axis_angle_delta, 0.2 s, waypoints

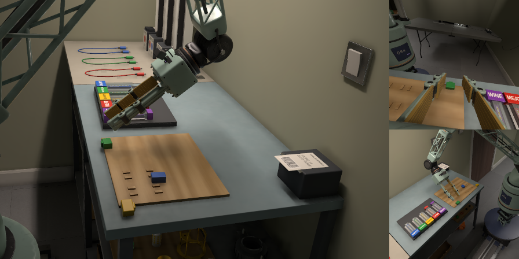R 625 -152 956, -24 74 -62, 95 32 1, 56. Base. Camera -480 -344 1438, 91 -2 -41, 1 -100 9

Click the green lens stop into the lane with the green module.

position: -1.1 0.4 -2.4; rotation: 0.24 0.70 0.67 1.2
base: 0.0 0.0 0.0
